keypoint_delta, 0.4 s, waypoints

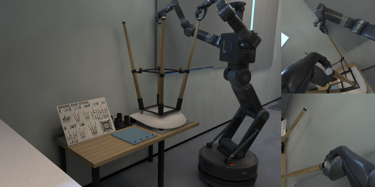R 184 -192 2430, -19 97 13, -98 -20 2, 18, tips 15 29 124, 24 61 125, 6 63 125, -10 43 55, -22 42 51. L 494 -195 2102, -18 98 7, 78 19 -60, 18, tips 15 -29 124, 24 -62 125, 6 -64 125, -10 -43 56, -22 -42 51. Base. Camera 1266, 0 21 98, 100 0 0

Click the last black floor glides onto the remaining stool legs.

R501510499485496499514502499t502519494i498488495m500492497r500500500l500500500 L498510501489498509512504492t501481494i498509497m500509496r500500500l500500500 B500500500
